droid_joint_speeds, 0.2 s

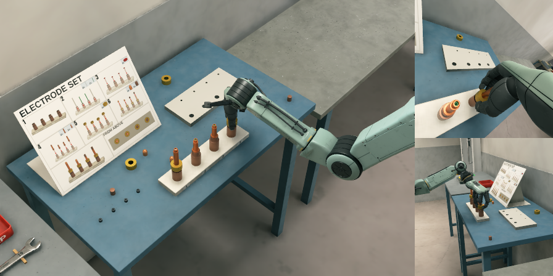R joints -8 24 85 -31 -88 54, 704 -9 91, 0 0 -100, 63 -78 0, 32, tips 19 29 149, 30 80 150, 8 79 150, -13 51 67. Torso joints 734. Base. Camera -47 1037 1402, 43 -52 -74, -77 -63 0

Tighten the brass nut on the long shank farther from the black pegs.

[0.25, -0.24, 0.37, 0.73, 0.56, -1.46, 0.66, 0.000, -0.021, 0.000, 0.002, 0.020, 0.000, 0.000, 0.024, 0.000, 0.000, 0.000, 0.005, 0.000, 0.000, 0.000, 0.00]
